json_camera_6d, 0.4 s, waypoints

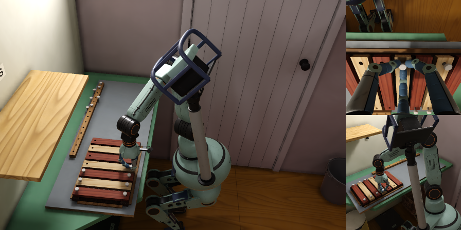R -194 236 1534, -4 76 65, -55 52 -65, 13, tips 0 -15 146, 12 7 147, -13 7 146. Base. Camera 1262, 6 -76 -65
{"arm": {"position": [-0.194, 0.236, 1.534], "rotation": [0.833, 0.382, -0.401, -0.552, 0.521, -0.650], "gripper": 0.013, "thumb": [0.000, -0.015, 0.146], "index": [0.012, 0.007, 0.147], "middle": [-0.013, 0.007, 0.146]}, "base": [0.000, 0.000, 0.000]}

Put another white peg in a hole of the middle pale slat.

{"arm": {"position": [-0.194, 0.225, 1.526], "rotation": [0.833, 0.382, -0.401, -0.552, 0.522, -0.650], "gripper": 0.038, "thumb": [0.000, -0.027, 0.146], "index": [0.024, 0.014, 0.147], "middle": [-0.023, 0.014, 0.146]}, "base": [0.000, 0.000, 0.000]}
